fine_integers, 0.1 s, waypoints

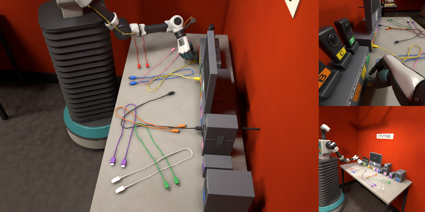R 590 -373 43, 57 -21 -80, -45 -89 -8, 0, tips 15 37 124, 16 56 126, 6 43 74, -9 40 66, -21 39 60. Base. Camera 16 -1612 1089, 19 65 -73, 96 -28 0
58960,-37341,4294,28224,-7113,9730,0,1517,3724,12425,1600,5649,12589,592,4334,7448,-949,4023,6629,-2117,3914,5995,0,0,0

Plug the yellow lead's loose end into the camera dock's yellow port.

58384,-37173,4294,28281,-6910,9676,505,1517,3224,12425,1600,6149,12489,588,4337,7462,-950,4023,6639,-2101,3916,6003,0,0,0
